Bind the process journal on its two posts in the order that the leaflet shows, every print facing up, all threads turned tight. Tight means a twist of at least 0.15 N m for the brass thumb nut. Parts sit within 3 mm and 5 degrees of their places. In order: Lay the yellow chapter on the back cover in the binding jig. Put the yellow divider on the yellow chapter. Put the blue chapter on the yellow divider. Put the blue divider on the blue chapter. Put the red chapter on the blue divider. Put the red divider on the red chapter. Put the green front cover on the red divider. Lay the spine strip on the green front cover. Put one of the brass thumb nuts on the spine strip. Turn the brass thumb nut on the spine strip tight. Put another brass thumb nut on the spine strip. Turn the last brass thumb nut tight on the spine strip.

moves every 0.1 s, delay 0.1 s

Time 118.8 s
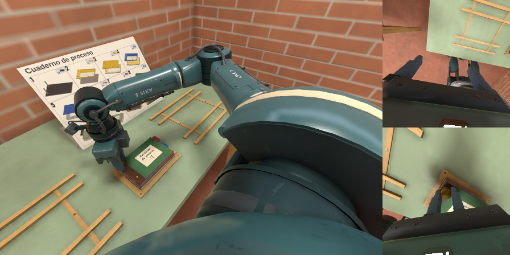C543 R447604322500600500508500600023e513542355 L406538211500600500558500581110e419497138 E446543

R500502500500559500500
R500502500500559500500
R500502500500560500500
R500502500500560499500
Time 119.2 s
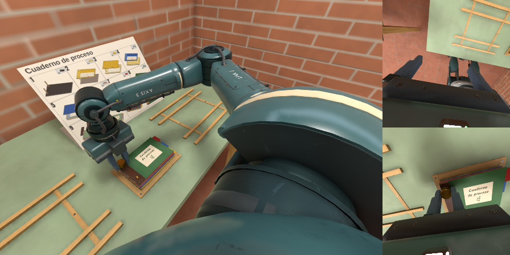C543 R447605322500600500575501566023e514544355 L406538211500600500558500581110e419497138 E446543

R500502500500560499500e499499500
R500502500500560499500
R500501500500559499500
R500501500500560499500
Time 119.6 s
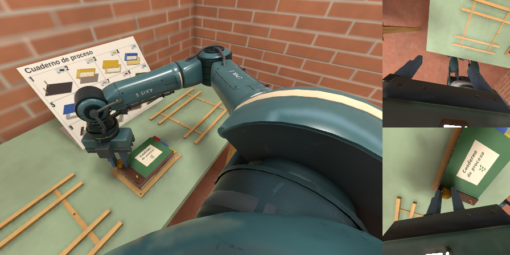C543 R447604322500600499596500472023e514544355 L406538211500600500558500581110e419497138 E446543

R500501500500560499500
R501501500500559499500
R501501500500559499500
R501501500500560499500e500500500
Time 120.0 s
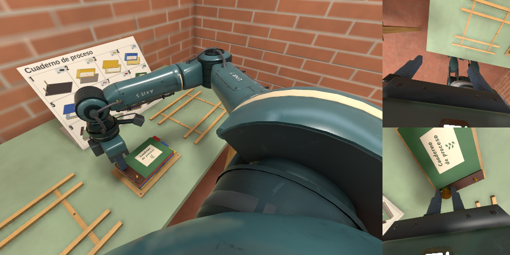C543 R447604322499600500548500412023e514545355 L406538211500600500558500581110e419497138 E446543

R501501500500559499500
R501501500500559499500
R501501500500559499500
R500501500500559499500
